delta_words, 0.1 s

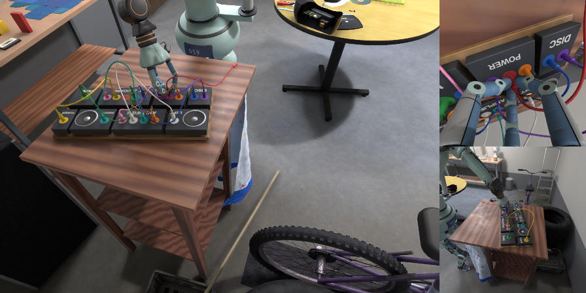R -199 541 687, 24 91 -35, 63 -42 -65, 5, tips 0 -11 144, 10 7 145, -8 2 145. Base. Camera 1478, -4 77 63, 100 5 0

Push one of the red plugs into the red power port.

R right 1 down 3 tipaway 0 open 1t500514492i478487485m523490484 B500500500
